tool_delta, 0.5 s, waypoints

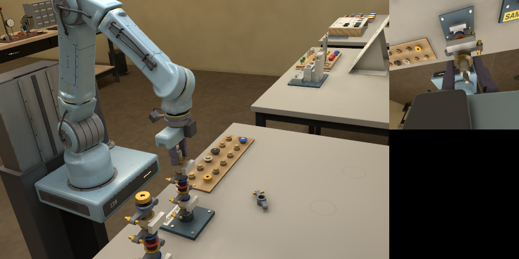R -72 454 815, 0 100 0, -50 0 -87, 33. Base. Camera 666, -4 43 90, 100 9 0

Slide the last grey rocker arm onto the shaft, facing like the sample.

R500497505500500500515 B500500500
